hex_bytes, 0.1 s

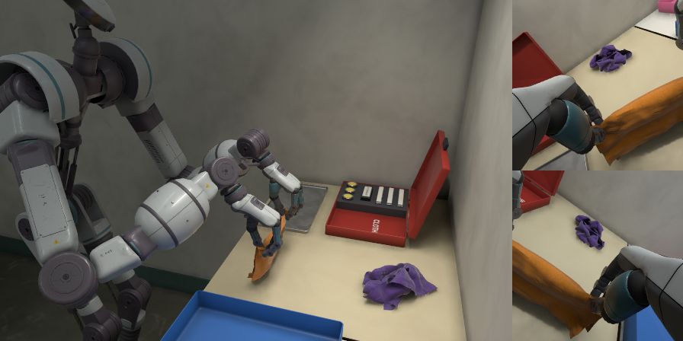R 18 676 1067, 0 100 0, 95 0 -32, 0, tips 22 52 152, 30 70 154, 6 68 153. L 91 675 1274, 0 100 0, -95 0 32, 0, tips 23 -52 151, 30 -70 154, 6 -69 153. Base. Camera 802, 0 38 92, 100 0 0

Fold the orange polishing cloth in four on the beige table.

7FD7C17B2800800800FFF80080080080080080080080080080383B7AE800800800FFF800800800800800800800800800800800800
